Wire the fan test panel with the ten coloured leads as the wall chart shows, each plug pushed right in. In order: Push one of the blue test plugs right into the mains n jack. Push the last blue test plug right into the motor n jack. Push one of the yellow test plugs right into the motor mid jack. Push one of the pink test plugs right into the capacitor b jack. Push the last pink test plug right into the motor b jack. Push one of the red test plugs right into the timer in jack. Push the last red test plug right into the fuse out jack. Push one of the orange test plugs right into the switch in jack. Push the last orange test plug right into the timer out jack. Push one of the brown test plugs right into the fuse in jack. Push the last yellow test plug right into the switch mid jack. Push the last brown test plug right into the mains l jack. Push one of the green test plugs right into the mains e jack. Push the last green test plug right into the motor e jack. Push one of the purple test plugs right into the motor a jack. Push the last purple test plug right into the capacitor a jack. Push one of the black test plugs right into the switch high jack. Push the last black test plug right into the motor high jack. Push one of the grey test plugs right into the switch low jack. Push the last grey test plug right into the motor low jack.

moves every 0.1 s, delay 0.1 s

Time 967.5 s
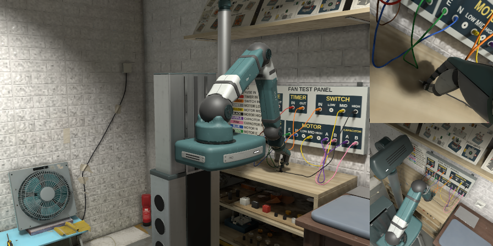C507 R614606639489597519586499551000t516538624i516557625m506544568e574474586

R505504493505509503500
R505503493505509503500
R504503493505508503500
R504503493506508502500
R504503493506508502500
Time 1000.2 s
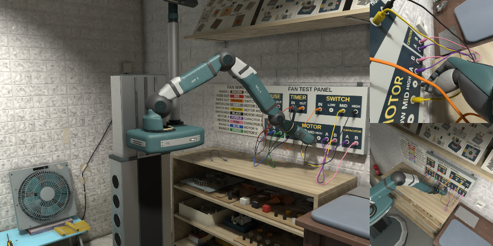C507 R653571639562535570550552431000t515536625i516557626m506545564e543477612

R503495499493496506500
R502496499493496506500
R502495499493495506500
R503495499493495505500
R503495500494495505500
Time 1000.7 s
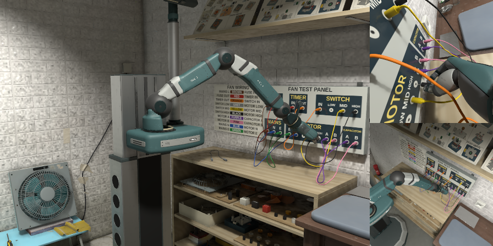C507 R654569639551550570551548428000t515536625i516557626m506545564e542476612

R503497501496497504500
R502499501t503508498
hold
hold
R500500500
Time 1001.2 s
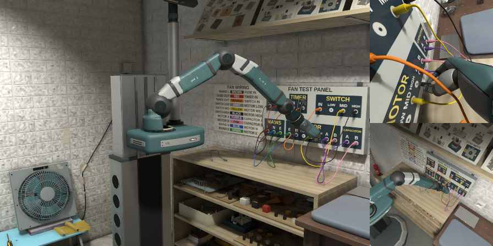C507 R655568639546556569551547428000t516536625i516557626m506545564e542476611

hold
hold
R500500500498498498500t500509497
R500500500497496497500
R500500500497496497500
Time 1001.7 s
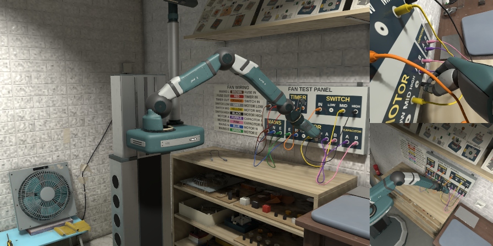C507 R655568639546556569554544428000t516536625i516557626m506545564e543476611

R500500500497497497500
R500500500498498498500
R500499500499499499500
R500499500
hold
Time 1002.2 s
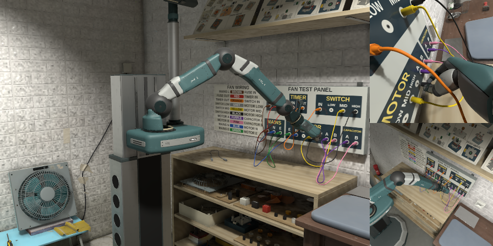C507 R655568639545557569558540429000t516536625i516557626m506545564e543476611

hold
Rt501507498
Ri500493498
R501499501m500499501
R502499502
R502500502i501493498
Rt501506498m500500501
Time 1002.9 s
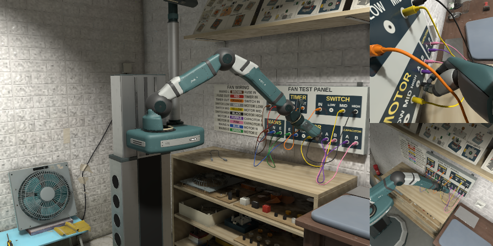C507 R656568640545557569558540429000t516536625i516558626m507544565e543477612

hold
hold
Rm500500501
R500500500
hold
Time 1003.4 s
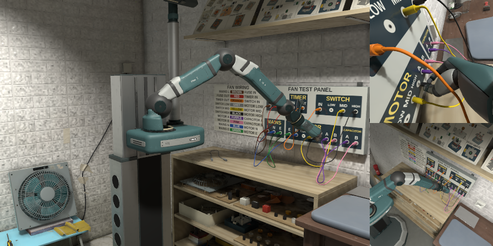C507 R656568640545557569558540429000t516536624i516558626m507544566e543477612

hold
R501499501
R501499501500500500500i501494498
R501500501m500500501
R502500501
